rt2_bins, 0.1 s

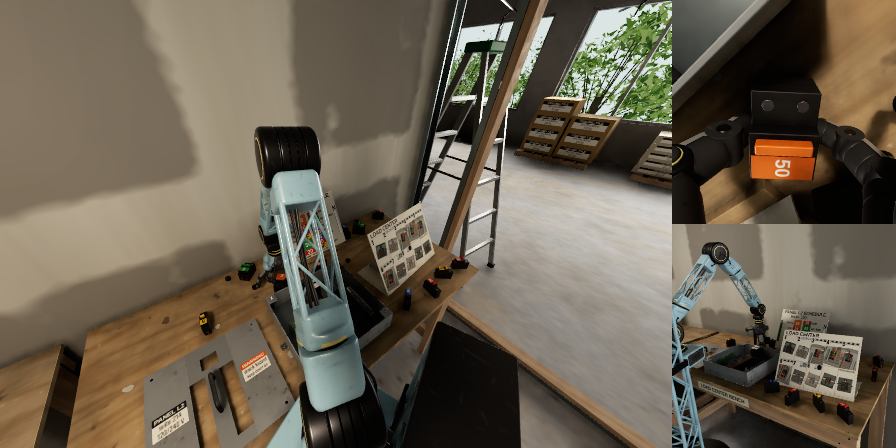R 565 -324 48, 0 0 -100, 90 44 0, 43, tips 0 -35 175, 30 98 175, 0 32 178, -30 95 176. Base. Camera -12 127 835, 44 -70 -56, -84 -53 0

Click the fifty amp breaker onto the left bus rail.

0 135 146 130 128 128 128 207 128 128 128 128 127 128 128 128 128 128 128 128 128 128 128
